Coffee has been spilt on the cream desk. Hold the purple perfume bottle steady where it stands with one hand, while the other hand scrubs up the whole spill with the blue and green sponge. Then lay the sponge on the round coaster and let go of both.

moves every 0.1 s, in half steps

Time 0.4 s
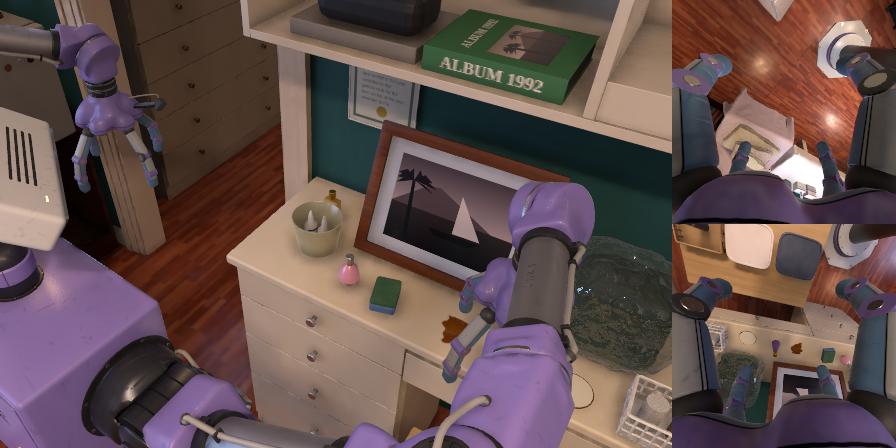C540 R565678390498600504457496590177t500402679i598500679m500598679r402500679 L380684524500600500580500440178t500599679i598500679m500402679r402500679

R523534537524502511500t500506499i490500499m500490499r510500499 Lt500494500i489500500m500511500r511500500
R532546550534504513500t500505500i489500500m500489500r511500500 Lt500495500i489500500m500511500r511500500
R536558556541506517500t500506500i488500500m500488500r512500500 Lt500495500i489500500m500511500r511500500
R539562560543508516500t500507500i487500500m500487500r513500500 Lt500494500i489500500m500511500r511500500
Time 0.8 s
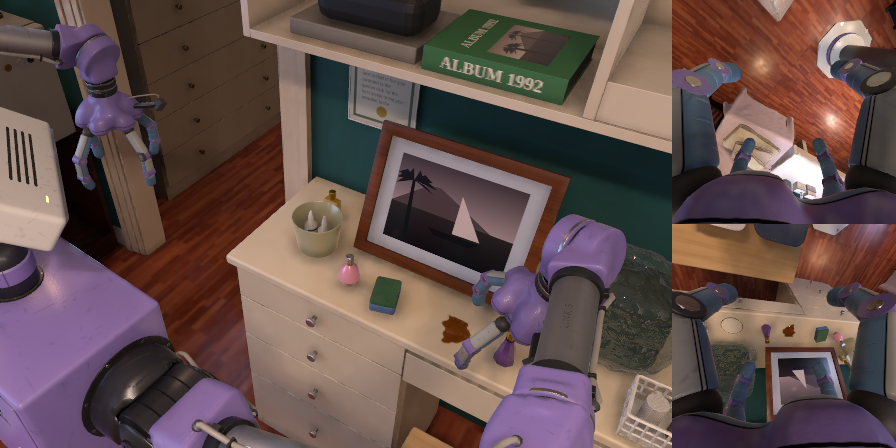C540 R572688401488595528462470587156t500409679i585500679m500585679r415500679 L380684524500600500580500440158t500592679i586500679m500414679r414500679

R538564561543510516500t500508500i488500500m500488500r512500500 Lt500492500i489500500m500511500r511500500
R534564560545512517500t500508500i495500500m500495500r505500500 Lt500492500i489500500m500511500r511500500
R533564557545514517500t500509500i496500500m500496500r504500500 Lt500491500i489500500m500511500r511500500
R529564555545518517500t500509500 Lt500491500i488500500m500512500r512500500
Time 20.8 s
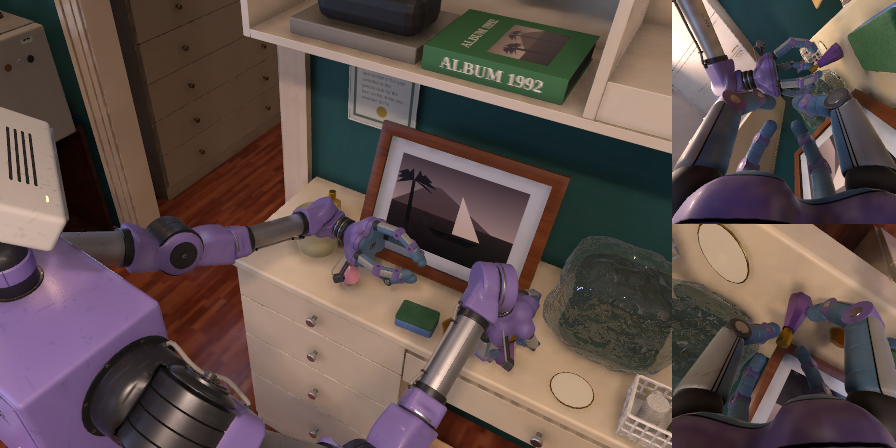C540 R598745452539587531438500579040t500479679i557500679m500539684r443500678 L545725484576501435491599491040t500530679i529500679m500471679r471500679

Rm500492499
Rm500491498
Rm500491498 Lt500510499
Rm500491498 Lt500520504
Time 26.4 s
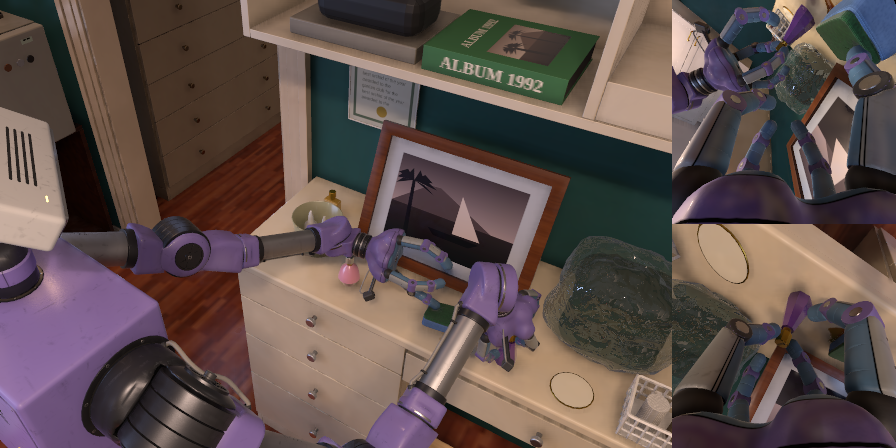C540 R598745452539587531438500579018t500479679i557500679m500517679r443500678 L563731485591504458498600506123t500613679i529500679m500471679r471500679

L503504493
L499502488499502497500
L493502486496506498500
L492502483496508500500
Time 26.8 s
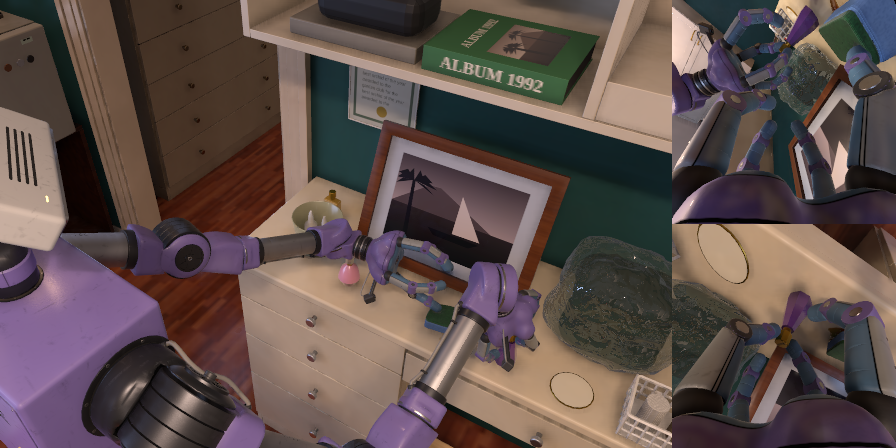C540 R598745452539587531438500579018t500479679i557500679m500517679r443500678 L562731483590503456499600505123t500613679i529500679m500471679r471500679

L491504482495508502500
L491502482495508502500
L492498490495506502500
L493492497496504500500
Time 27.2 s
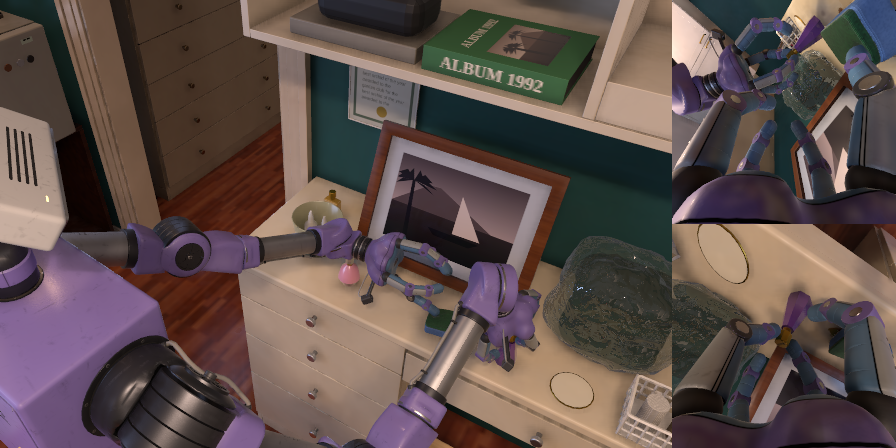C540 R598745452539587531438500579018t500479679i557500679m500517679r443500678 L561731481588503452498600503123t500613679i529500679m500471679r471500679

L492484503494504499500
L489478506494506499500
L493482506
L497492503498502499500
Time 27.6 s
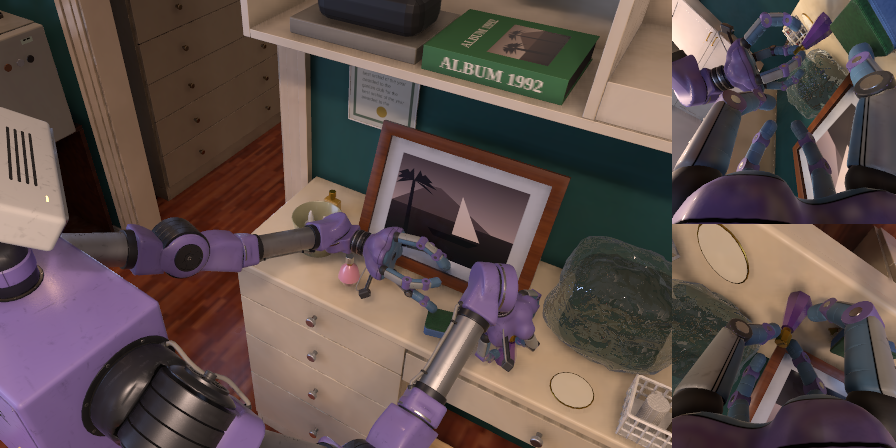C540 R598745452539587531438500579018t500479679i557500679m500517679r443500678 L560727482586501450498600500125t500616678i529500679m500471679r471500679

hold
hold
hold
L482502505496504500500
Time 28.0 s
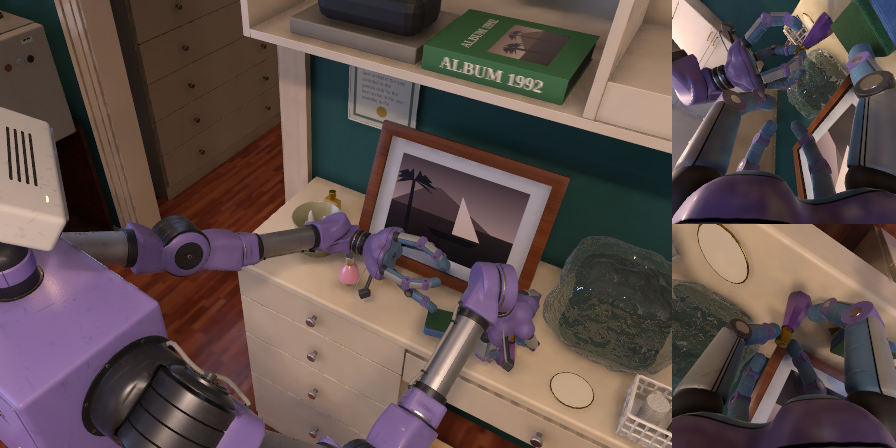C540 R598745452539587531438500579018t500479679i557500679m500517679r443500678 L559727482586501449499600499125t500616678i529500679m500471679r471500679

L469504510493508501500
L466510511496510505500
L475512506499510506500
L487520499502504505500
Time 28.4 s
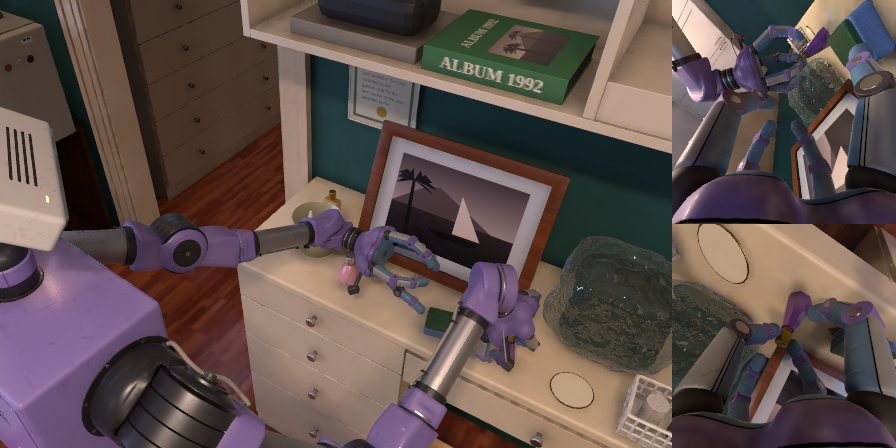C540 R598745452539587531438500579018t500480679i557500679m500517679r443500678 L553730483583502444495600497126t500616678i529500679m500471679r471500679

L501522494503500503500
L516516485503496499500
L525504485504492495500
L531500481503492497500
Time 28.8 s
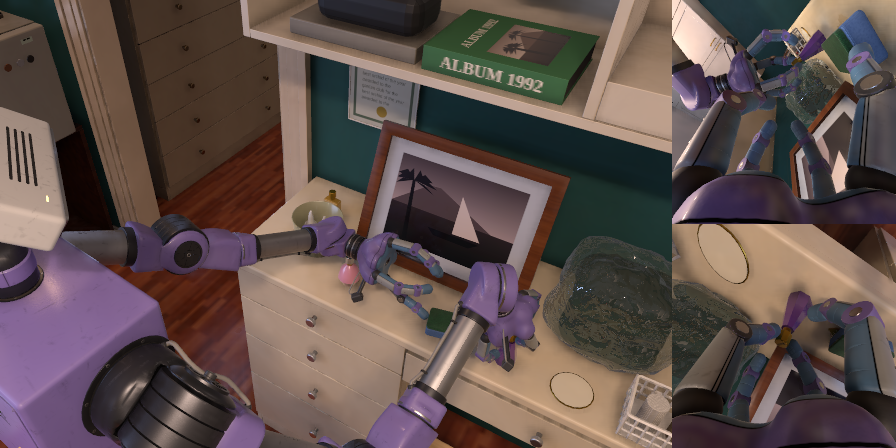C540 R598745452539587531438500579018t500479679i557500679m500517679r443500678 L557732481585502447496600499126t500616677i529500679m500471679r471500679

L532498484504492500500
L520500490
L508502497
hold
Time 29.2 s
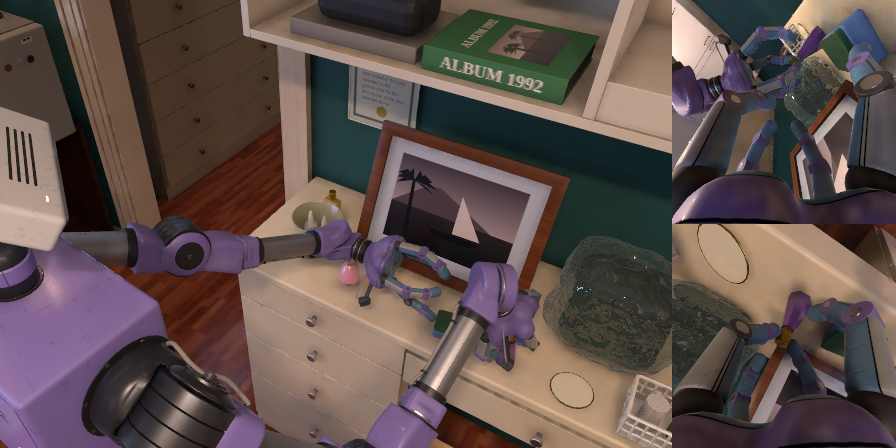C540 R598745452539587531438500579018t500480679i557500679m500517679r443500678 L560732479586504450496600500126t500616677i529500679m500471679r471500679

hold
hold
Rt500501500m500501500 L498496510t500478501i530500500m500469500r470500500
Rt500501500m500499500 L491492520501500498500t500477501
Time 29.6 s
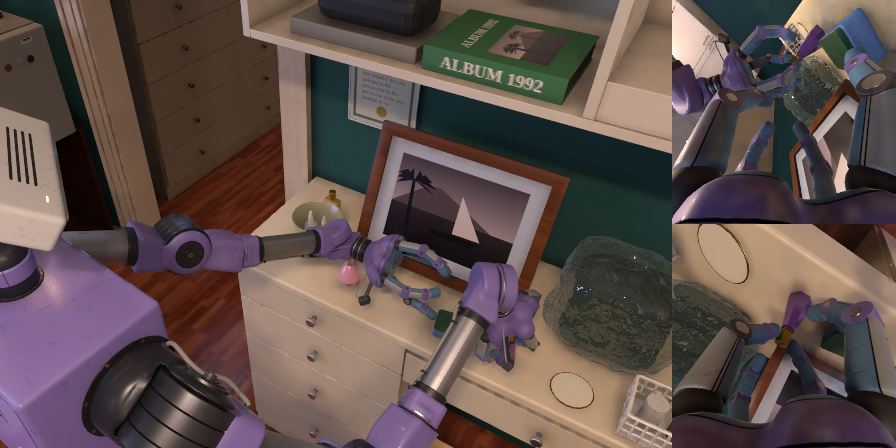C540 R598745452539587531438500579019t500479679i557500679m500518680r443500678 L560732480587503450496600500126t500604680i542500679m500458680r458500679

Rt500498500i502500500m500502500r498500500 L483484536t500476500
Rt500496500i505500500m500504500r495500500 L477478551t500480499
Rt500482500i511500500m500516499r489500500 L469462563t500480500i504500500m500497500r496500500
R500498500t500471499i521500500m500537499r478500500 L462454568t500483500
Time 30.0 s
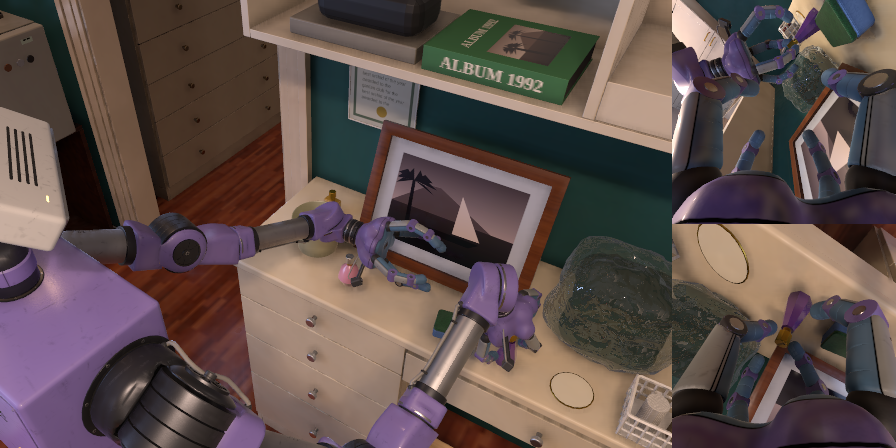C540 R598745452539587531438500579038t500468680i564500679m500526679r436500679 L554726491587503450496600501116t500576679i559500679m500440679r441500679

R497490497t500461499i530500500m500542500r469500500 L455450563499500502500t500487500
R494478495i525500500m500537500r475500500 L452444557t500488500
R485458489t500481500i512500500m500522500r488500500 L444448545t500498500i497500499m500503499r503500499
R480440486t500492500i500500499r501500500 L438450535499500497500t500493499i487500497m500514497r513500497
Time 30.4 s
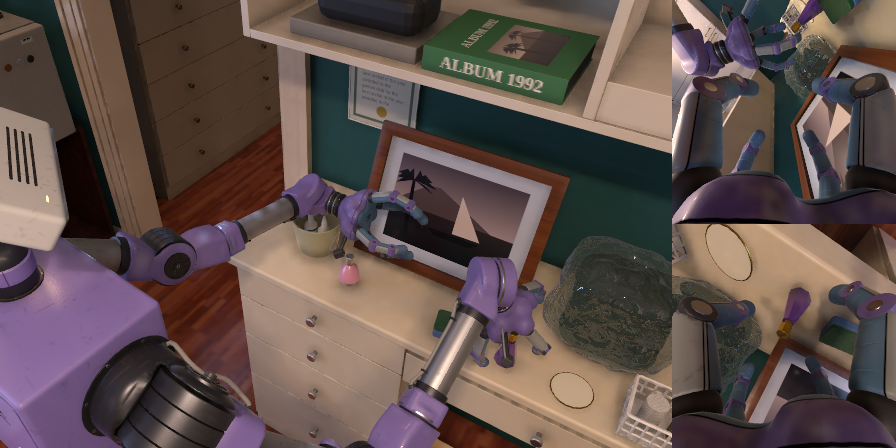C540 R596739451540586531438500579115t500433679i590500679m500567679r409500679 L543715503587505450495600501104t500565679i558500678m500442679r442500678

R471430491495494502500i493500500r506500500 L433456522t500498500i497500500m500503500r502500500
R463434503489488506500i491500500r509500500 L431460512t500490498i491500498m500509498r509500498
R460458530481480509500i491500500r509500500 L437466504t500498501i508500502m500492502r492500502
R459486551473472512500i490500500r510500500 L446472497m500493501r493500501
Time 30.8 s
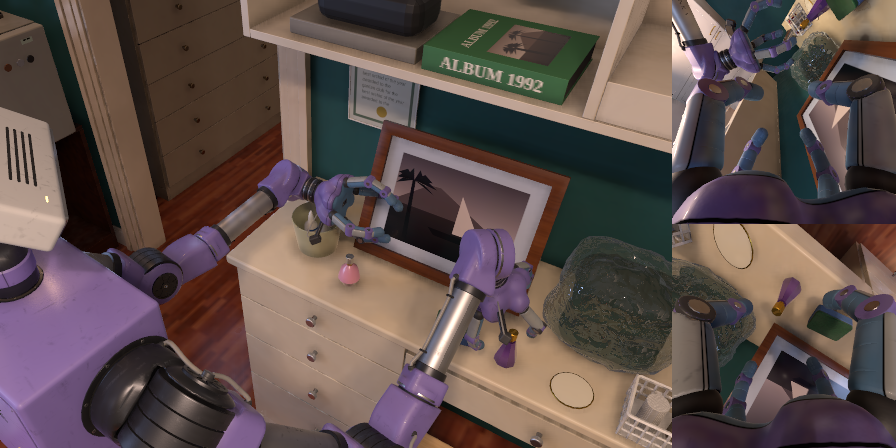C540 R588728453533591527430504571119t500431679i580500679m500569679r419500679 L530706505587504451496600501093t500559678i554500678m500446678r446500678

R459508565470466513500i490500500r510500500 L463480494t500502501
R458520567470464513500i491500500r510500500 L476488495
R458530562470466513500
R457538559472468513500 Lm500499500
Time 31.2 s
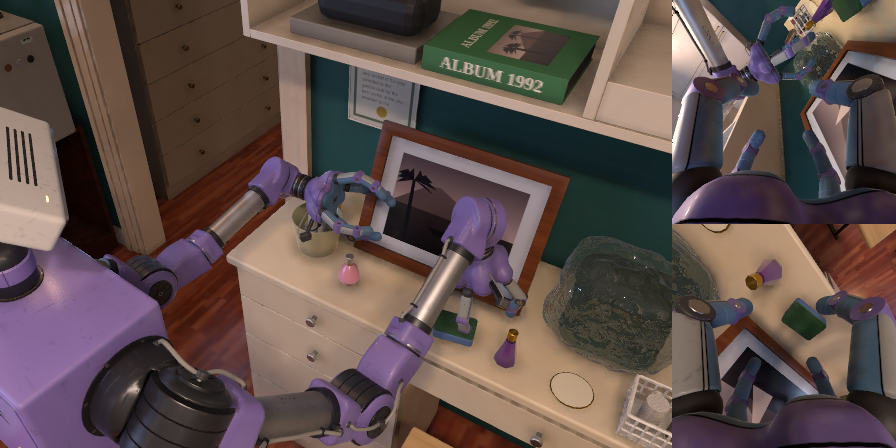C540 R579733466519597513414510550119t500430679i570500679m500569679r429500679 L525704504587504450496600500099t500560679i559500679m500441679r441500679

R463546547479472512500
R471552535485478509500
R483544518491488505500
R491530509
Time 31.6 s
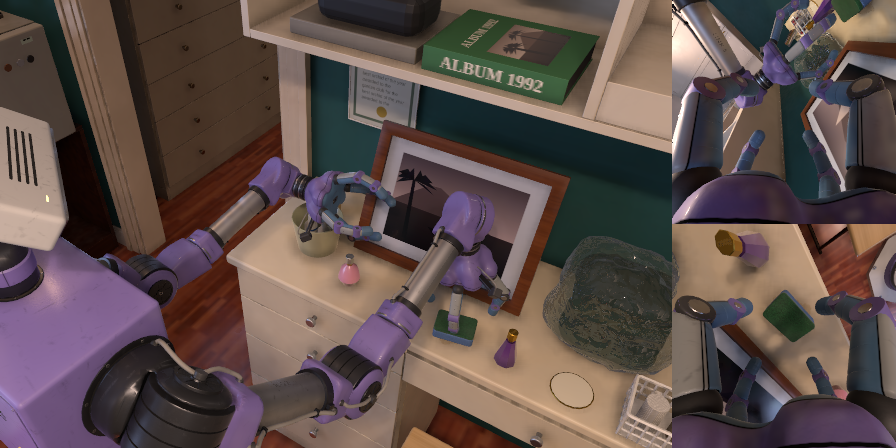C540 R573743472511599504407509536119t500430679i570500679m500569679r430500679 L525704504587503450496600500100t500560679i559500679m500441679r441500679

R497514501500500500500
R500506500500500500500
R500500500
hold
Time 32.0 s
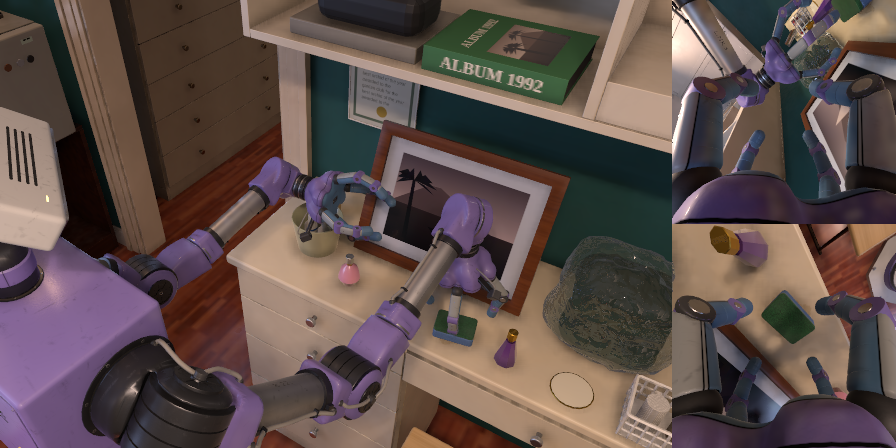C540 R573744472511599504407509536119t500430679i570500679m500569679r430500679 L525704504587503450496600500100t500560679i559500679m500441679r441500679

hold
hold
R500510500
R501522498
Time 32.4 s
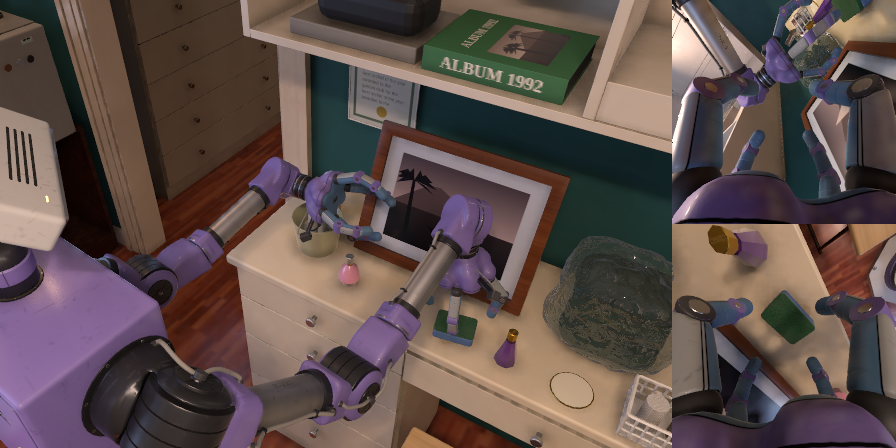C540 R573745472511599504407509536119t500430679i570500679m500569679r430500679 L525704504587503450496600500100t500560679i559500679m500441679r441500679

R501540498
R501552498
R501560498
R500556500
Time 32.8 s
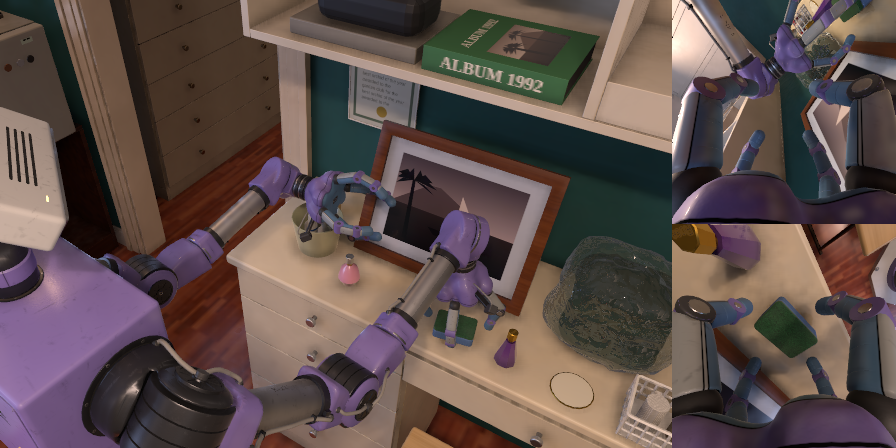C540 R573756472511599504407509536119t500430679i570500679m500569679r430500679 L525704504587503450496600500100t500560679i559500679m500441679r441500679

R500544500
R500528500
R500514500
hold
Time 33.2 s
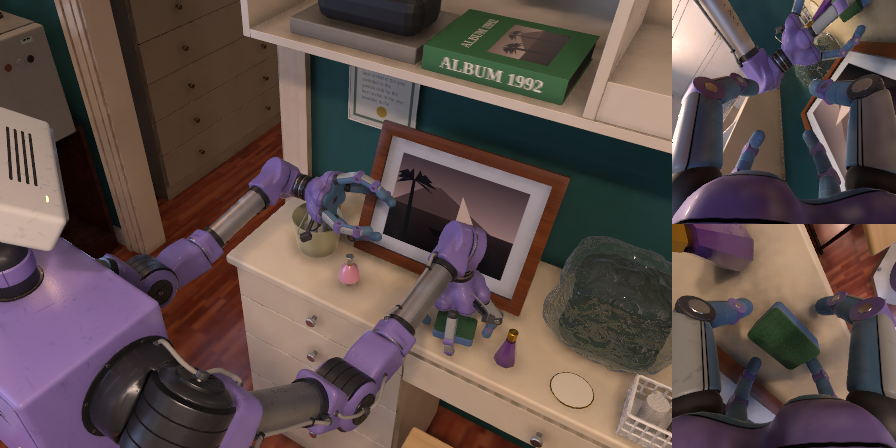C540 R573762472511599504407509536119t500430679i570500679m500569679r430500679 L525704504587503450496600500100t500560679i559500679m500441679r441500679

hold
hold
Rt500517501i490500501m500490501r509500501
Rt500517500i494500502r506500502
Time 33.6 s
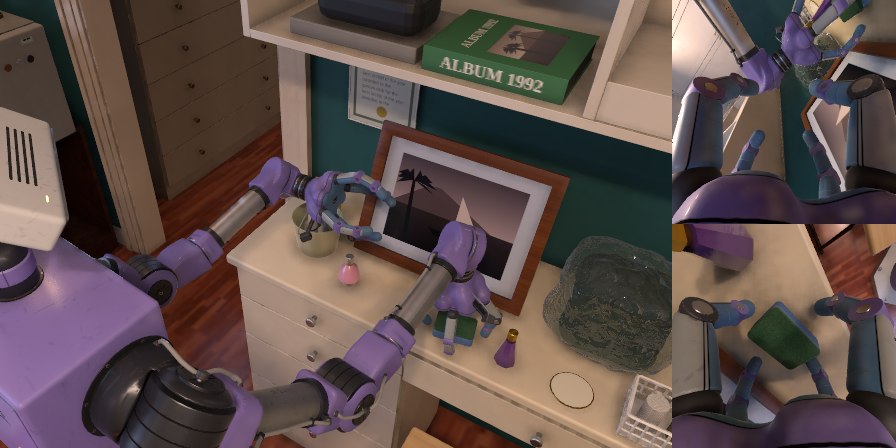C540 R573761472511599504407509536107t500439680i566500680m500565680r434500680 L525704504587503450496600500100t500560679i559500679m500441679r441500679

Rt500517499i494500502m500490500r506500502
Rt500510499i494500502m500489500r506500502
Ri493500501m500489499r507500501
Ri492500501m500490500r508500501
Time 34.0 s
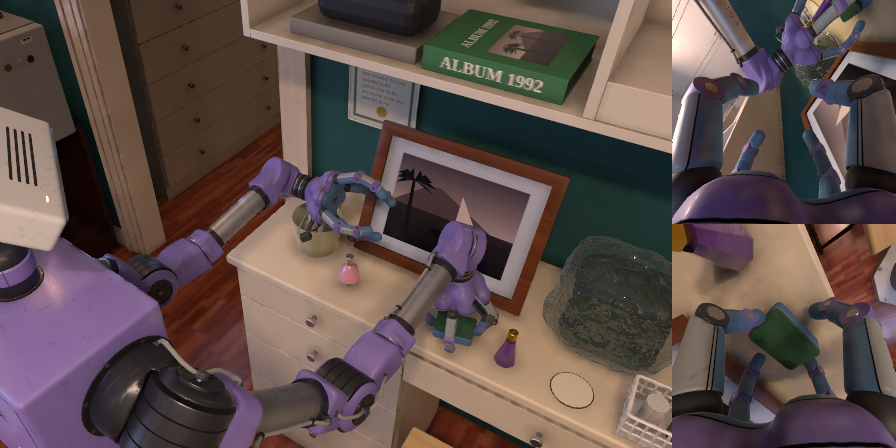C540 R573761472511599504407509536085t500451679i559500682m500555680r441500682 L525704504587503450496600500100t500560679i559500679m500441679r441500679

Ri491500500m500489499r509500500
Ri491500500m500490499r509500500
Ri490500500r510500500
Ri490500500r510500500
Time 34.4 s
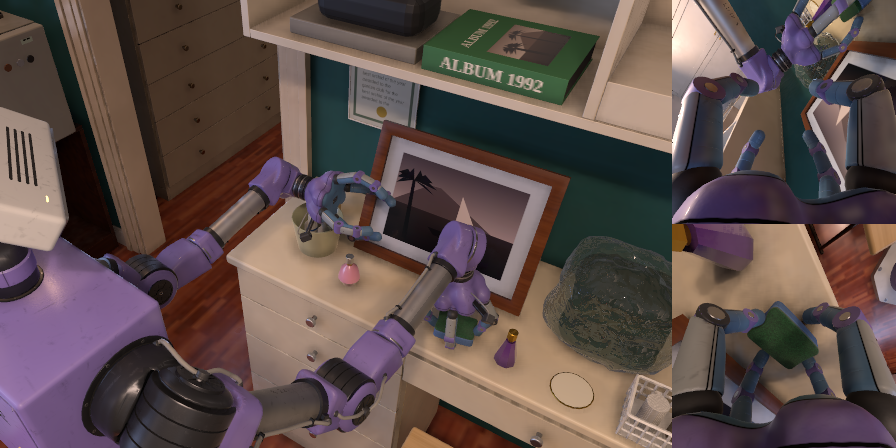C540 R573761472511599504407509536079t500451679i548500682m500550680r452500682 L525704504587503450496600500100t500560679i559500679m500441679r441500679

Ri490500499r510500499
Ri489500498r511500498
Ri489500498r511500498
R500494500i489500498r510500498
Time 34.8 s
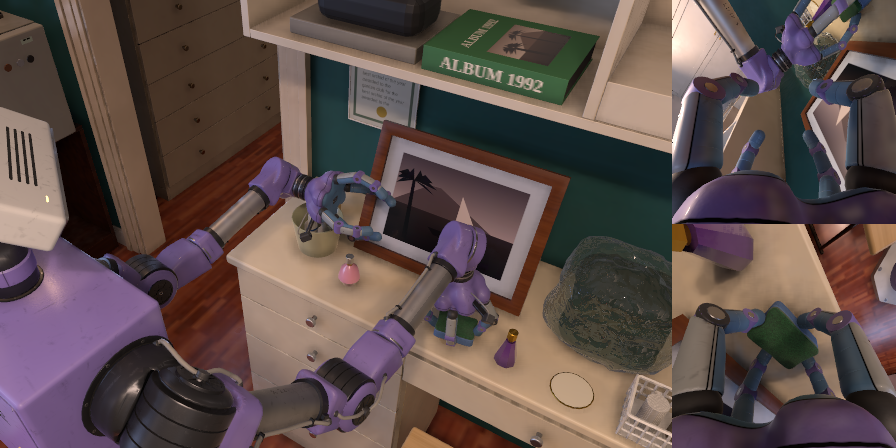C540 R573761472511599504407509536079t500451679i538500681m500549680r462500681 L525704504587503450496600500100t500560679i559500679m500441679r441500679

R498486499r509500498
R502466501r508500498
R511446501501498498500i494500498
R527426499502494496500
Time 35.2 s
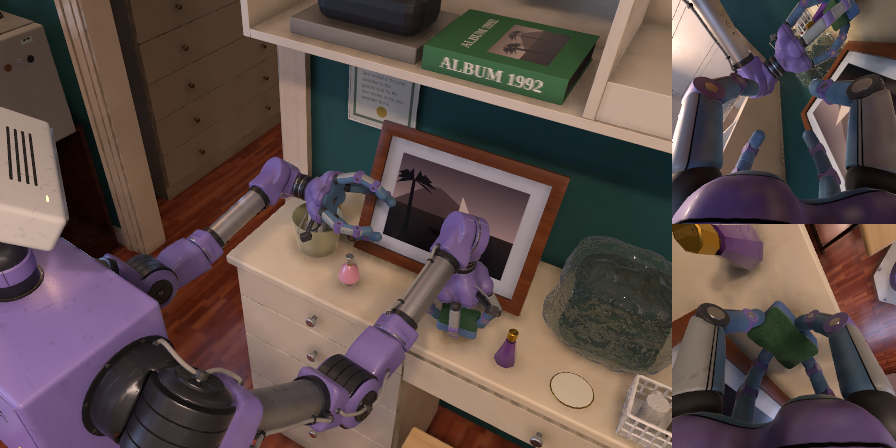C540 R575753472512599505407510535079t500450679i535500681m500549680r465500681 L525704504587503450496600500100t500560679i559500679m500441679r441500679

R540416494502490496500
R553412489501488494500
R564418481501488494500
R572432469500488496500
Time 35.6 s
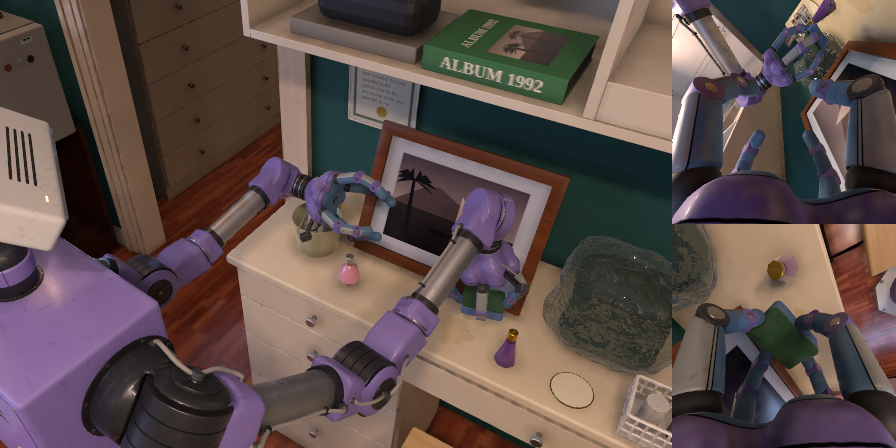C540 R586735469516598507405513527079t500450679i535500681m500549680r465500681 L525704504587503450496600500100t500560679i559500679m500440679r441500679

R578448455500490496500
R581466445500492496500
R580480436499494497500
R577496428498496499500
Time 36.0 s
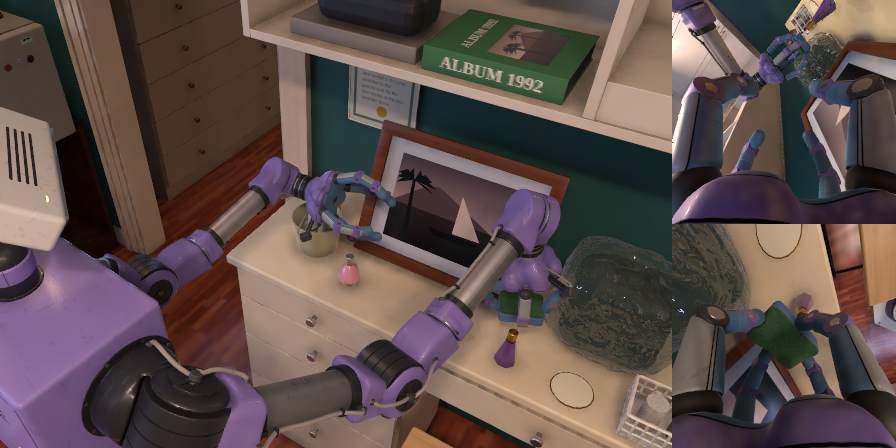C540 R603729457517598507404515522079t500450679i535500681m500549680r465500681 L525704504587503450496600500100t500560679i559500679m500440679r441500679

R575508424500496500500
R570524424500494500500
R567538427497492501500
R562550434497490501500
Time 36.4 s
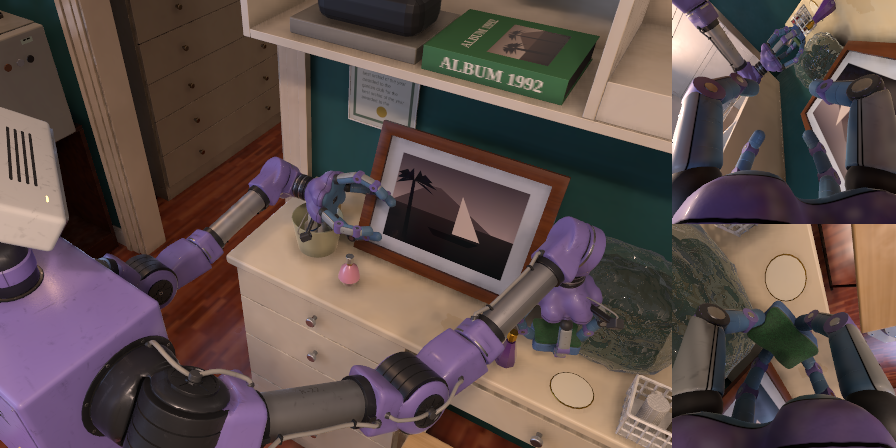C540 R618735441515599507402514517079t500450679i535500681m500549680r465500681 L525704504587503450496600500100t500560679i559500679m500440679r441500679

R557558443500488500500
R552560454503488499500
R545556466503494497500
R533546480504498495500
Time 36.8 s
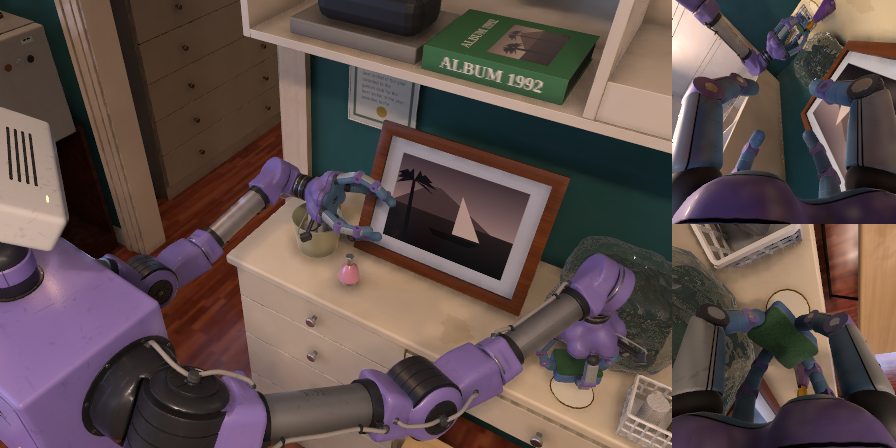C540 R628747432514599509401513511079t500450679i535500681m500549680r465500681 L525704504587503450496600500100t500560679i559500679m500440679r441500679

R522532490 L498500499
R512518497502502496500
L500500500
hold
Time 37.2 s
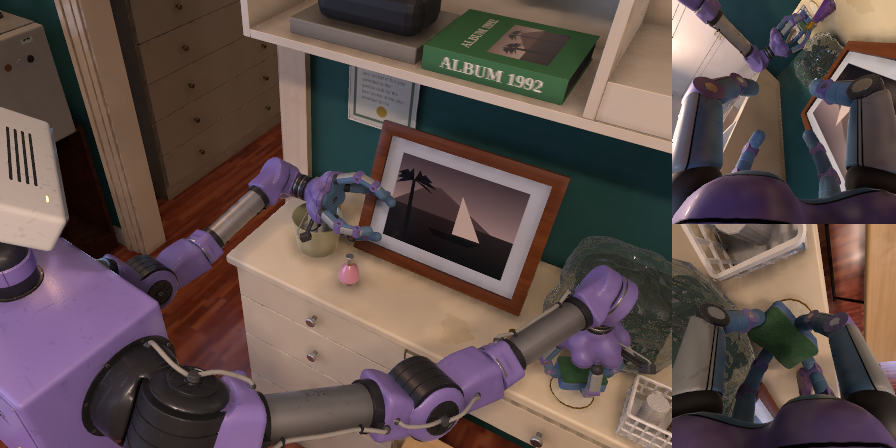C540 R631750431516598510402515511079t500450679i535500681m500549680r465500681 L525704504587503450496600500100t500560679i559500679m500440679r441500679

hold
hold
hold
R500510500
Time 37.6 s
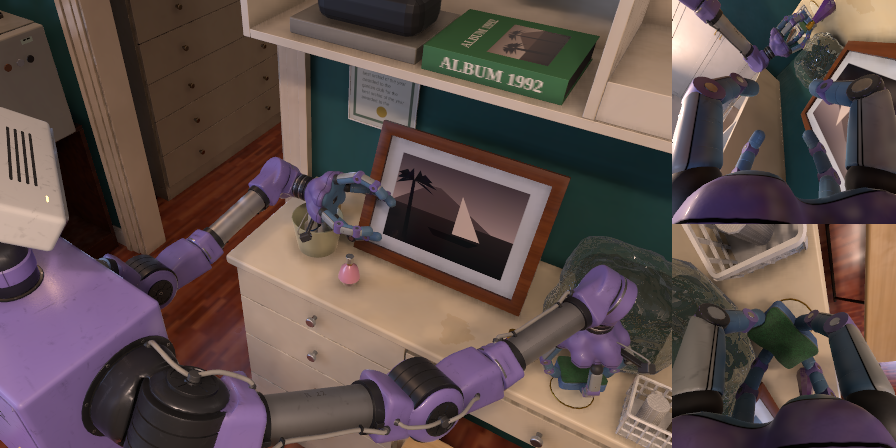C540 R631750431516598510402515511079t500450679i535500681m500549680r465500681 L525704504587503450496600500100t500560679i559500679m500440679r441500679

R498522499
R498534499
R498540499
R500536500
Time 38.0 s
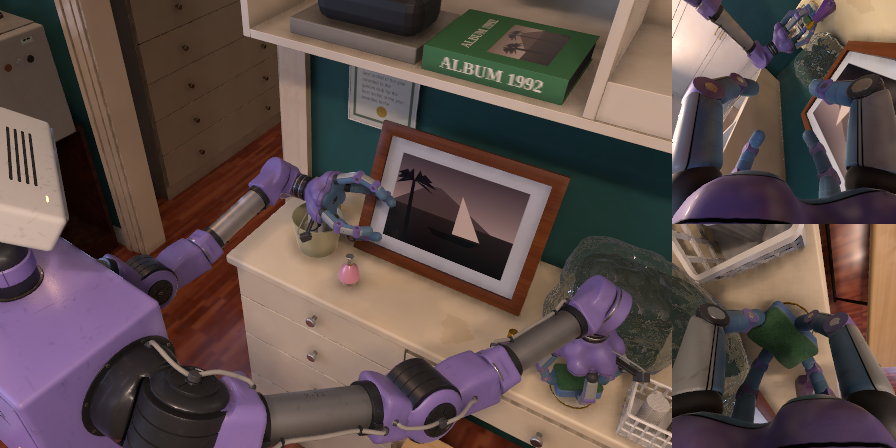C540 R630758431516598510402515511079t500450679i535500681m500549680r465500681 L525704504587503450496600500100t500560679i559500679m500440679r441500679

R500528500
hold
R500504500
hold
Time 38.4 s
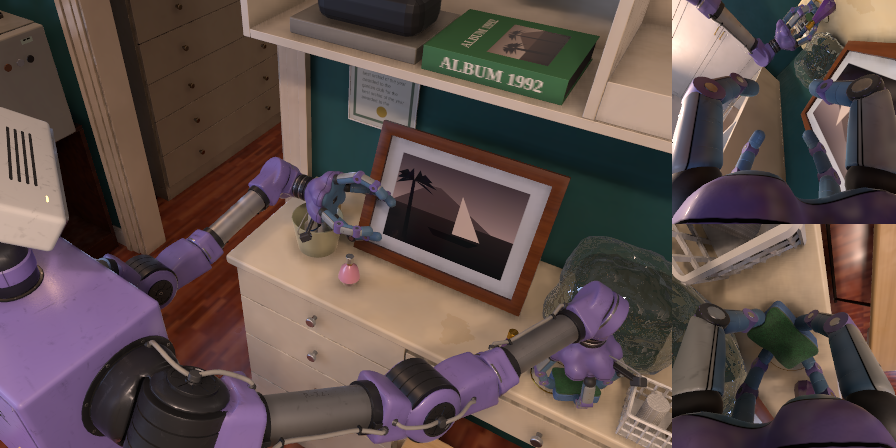C540 R630760431516598510402515511079t500450679i535500681m500549680r465500681 L525704504587503450496600500100t500560679i559500679m500440679r441500679

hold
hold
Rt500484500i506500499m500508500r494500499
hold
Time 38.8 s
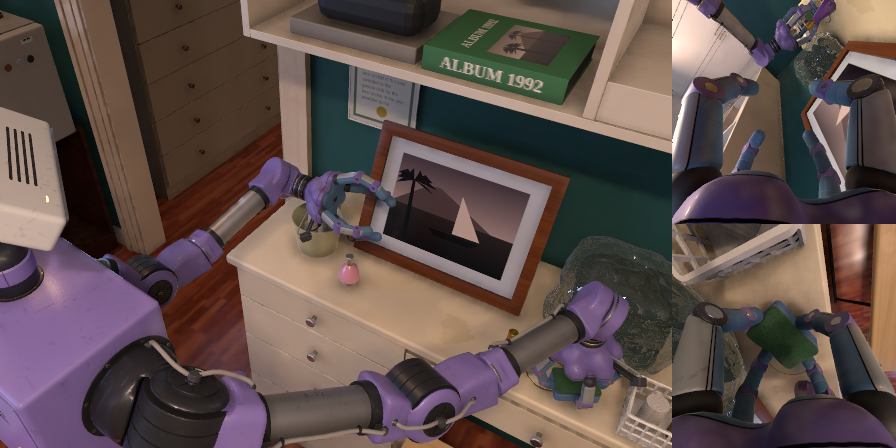C540 R630760431516598510402515511091t500443680i538499681m500553680r462500680 L525704504587503450496600500100t500560679i559500679m500440679r441500679

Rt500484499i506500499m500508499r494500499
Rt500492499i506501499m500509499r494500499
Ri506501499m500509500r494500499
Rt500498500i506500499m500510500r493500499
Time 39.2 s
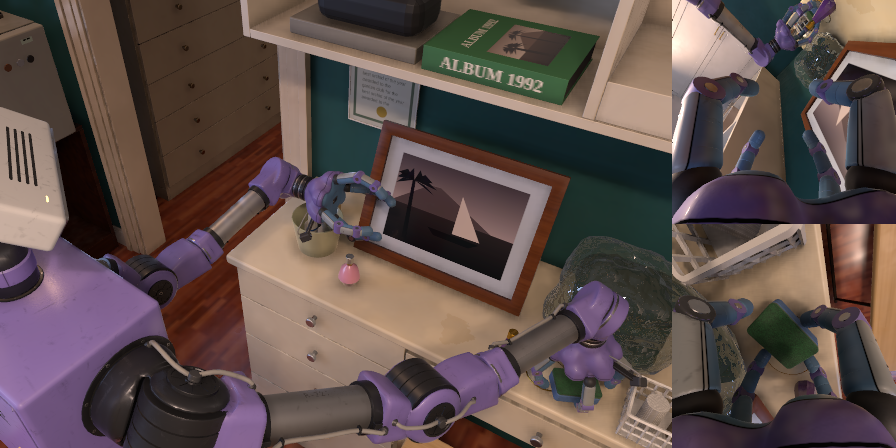C540 R630760431516598510402515511113t500431679i545500679m500563680r455500679 L525704504587503450496600500100t500560679i559500679m500440679r441500679

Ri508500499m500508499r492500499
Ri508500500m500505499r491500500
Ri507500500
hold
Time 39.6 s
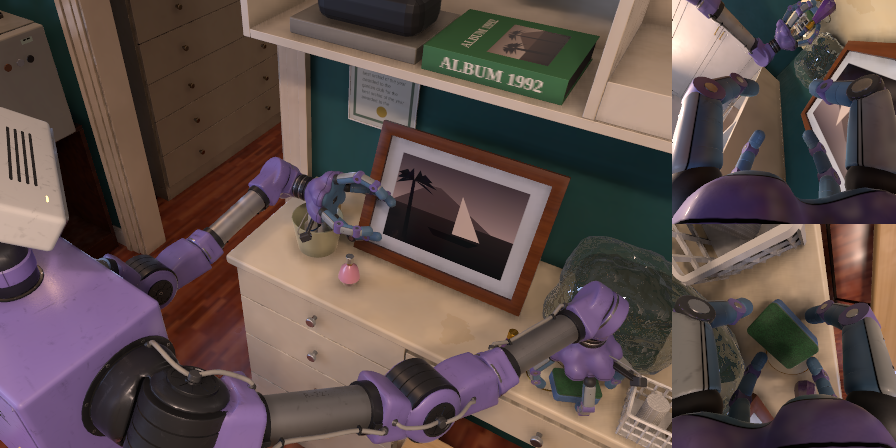C540 R630760431516598510402515511119t500430679i554500679m500569679r446500679 L525704504587503450496600500100t500560679i559500679m500440679r441500679

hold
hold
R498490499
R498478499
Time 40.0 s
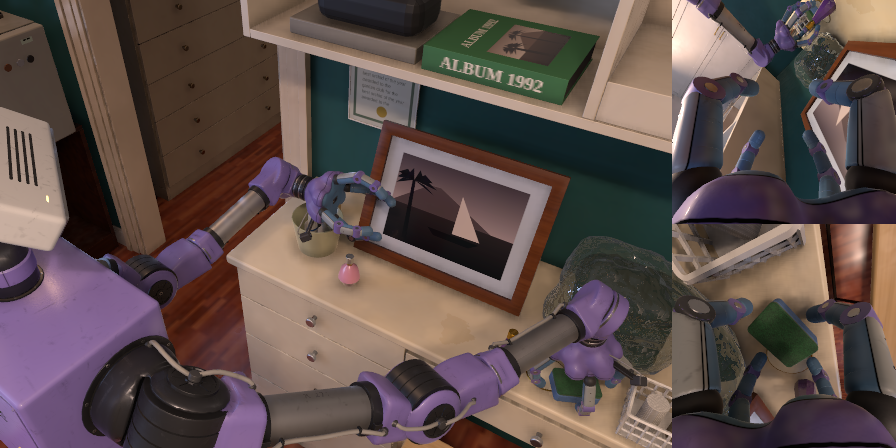C540 R630759431516598510402515512120t500430679i555500679m500570679r446500679 L525704504587503450496600500100t500560679i559500679m500440679r441500679

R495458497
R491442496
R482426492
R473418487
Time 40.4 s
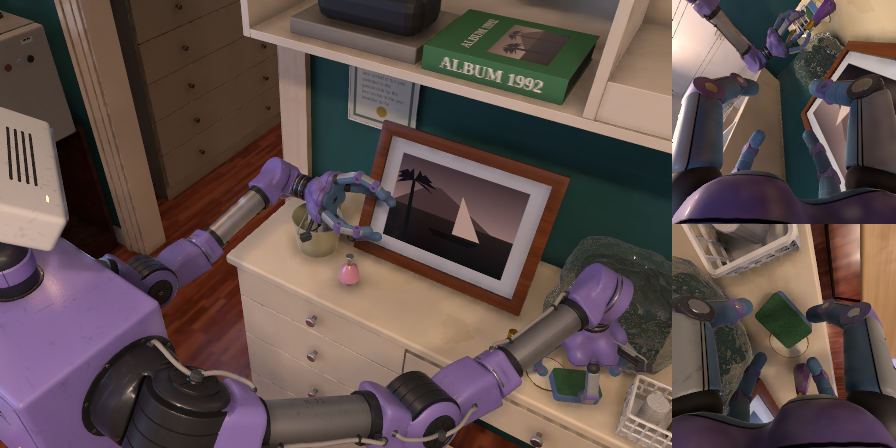C540 R627745430517598510402516512120t500430679i555500679m500570679r446500679 L525704504587503450496600500100t500560679i559500679m500440679r441500679

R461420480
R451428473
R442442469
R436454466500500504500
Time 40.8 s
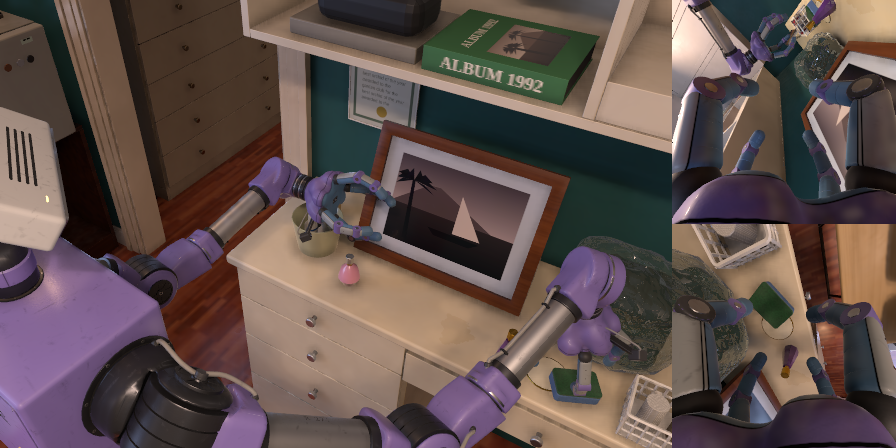C540 R616731424518598510402517512120t500430679i555500679m500570679r446500679 L525704504587503450496600500100t500560679i559500679m500440679r441500679

R439466470
R446476473
R462486482
R476494489
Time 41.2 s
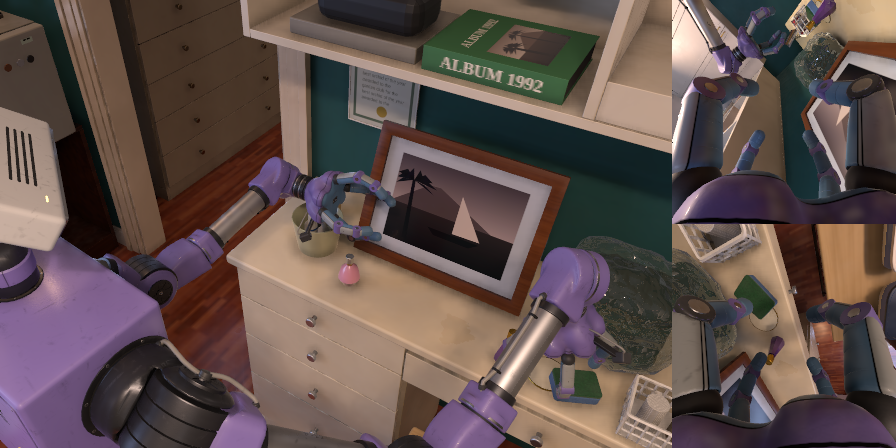C540 R607726420517598511402516512120t500430679i555500679m500570679r446500679 L525704504587503450496600500100t500560679i559500679m500440679r440500679

R489498495
hold
R500500500
hold
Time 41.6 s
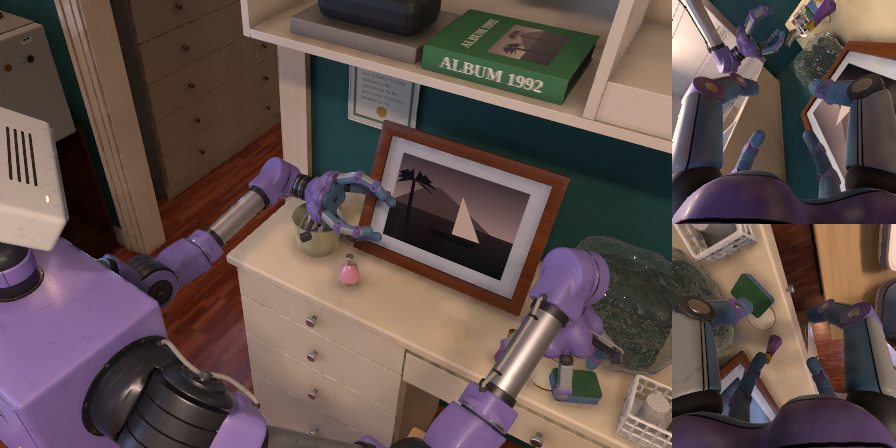C540 R606726419516598510402515512120t500430679i555500679m500570679r446500679 L525704504587503450496600500100t500560679i559500679m500440679r440500679

hold
R509504504
R523510508
R543520517
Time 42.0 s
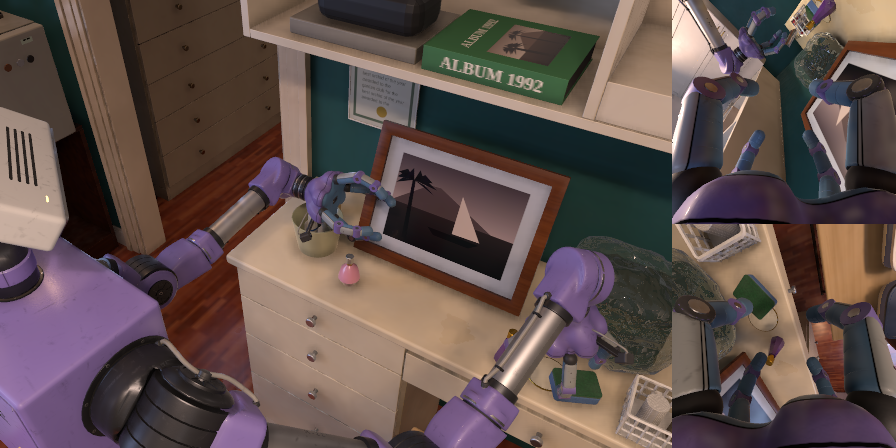C540 R609728420515598510402514512120t500430679i555500679m500570679r446500679 L525704504587503450496600500100t500560679i559500679m500440679r440500679

R559528525502500501500
R570536530
R570544530
R560552528500500496500
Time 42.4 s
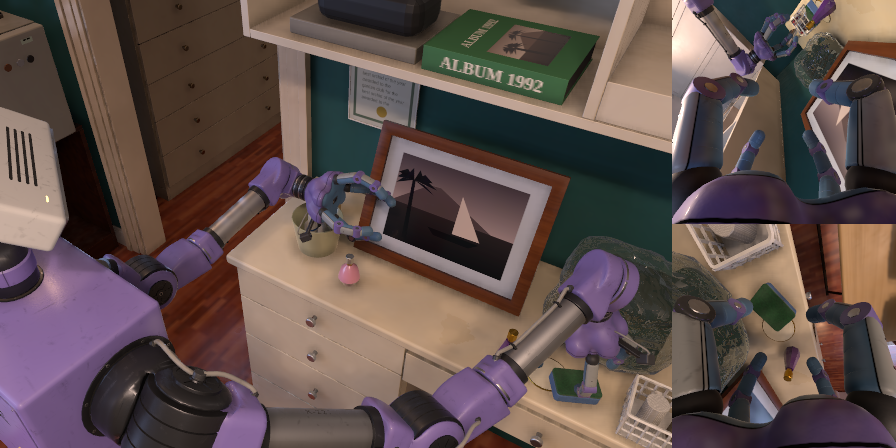C540 R623736426513599511401512511120t500430679i555500679m500570679r446500679 L525704504587503450496600500100t500560679i559500679m500440679r440500679

R547556522
R531546514
R519532507
R509516504
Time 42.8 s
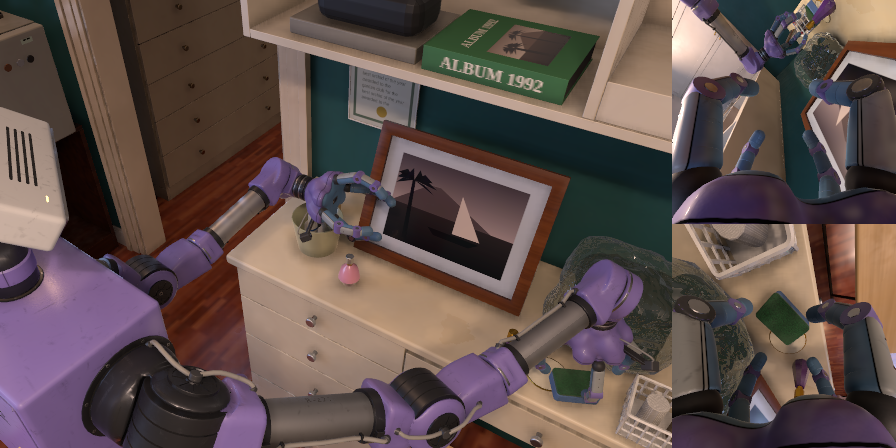C540 R628745429514598511402513511120t500430679i555500679m500570679r446500679 L525704504587503450496600500100t500560679i559500679m500440679r440500679

hold
hold
hold
R504508502
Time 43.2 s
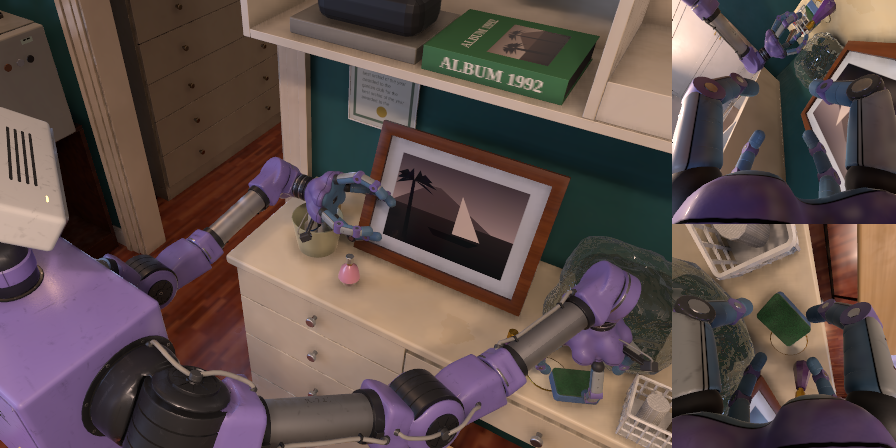C540 R629745429515598511402514512120t500430679i555500679m500570679r446500679 L525704504587503450496600500100t500560679i559500679m500440679r440500679

R507520503
R510534507
R512546508
R510554507
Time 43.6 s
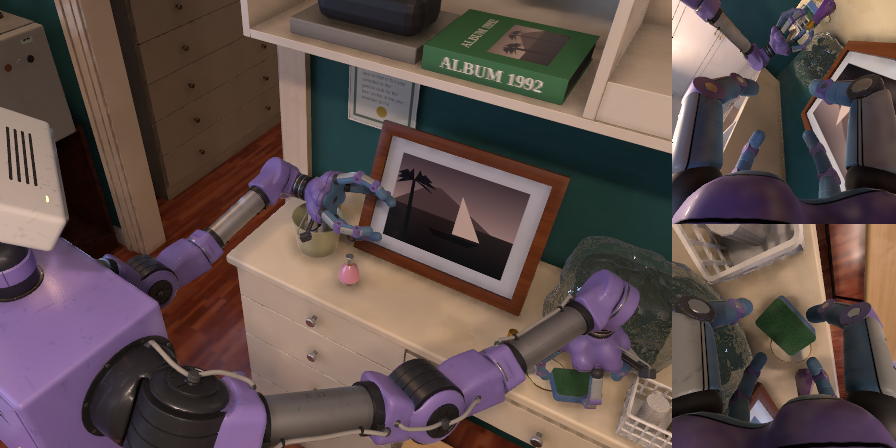C540 R631753431515598511402513512120t500430679i555500679m500570679r446500679 L525704504587503450496600500100t500560679i559500679m500440679r440500679

R507554503
R502542501
R500528500
R500514500
